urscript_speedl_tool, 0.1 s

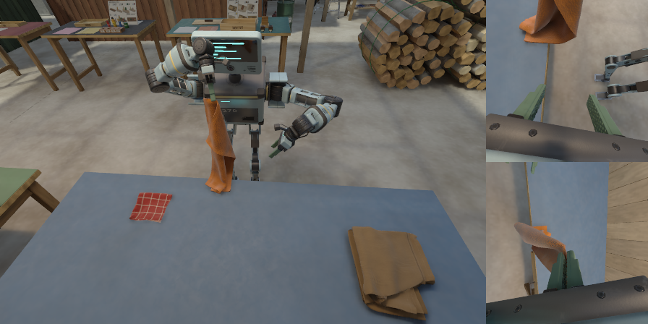R -147 492 858, 14 79 -60, 11 -61 -78, 3. L 122 769 817, -57 81 9, 25 6 97, 69. Base. Camera 1736, -3 72 69, 100 4 0

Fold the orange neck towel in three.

speedl(in_tool([0.026, -0.130, -0.008, 0.36, 0.15, -0.47]), a=5) # right
rq_move(242) # right
speedl(in_tool([0.015, -0.026, -0.012, -0.17, 0.43, 0.13]), a=5) # left
rq_move(95) # left
set_base([0.000, 0.000, 0.00])
